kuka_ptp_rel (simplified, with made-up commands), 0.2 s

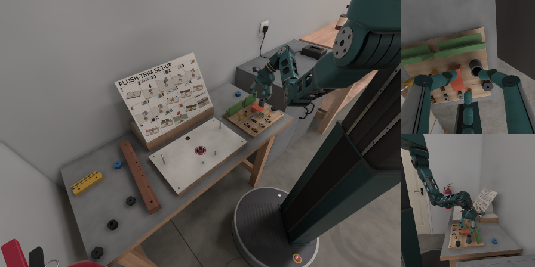R joints 93 31 77 42 -105 100, 125 -467 90, 0 0 -100, -100 2 0, 48, tips 0 -32 152, 28 16 152, -28 16 152. Torso joints 749. Base. Camera 417 411 709, 5 -69 -72, -100 -3 -5

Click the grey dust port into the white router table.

PTP_REL {A1 1.43, A2 2.35, A3 -5.52, A4 -0.25, A5 1.74, A6 -2.33}
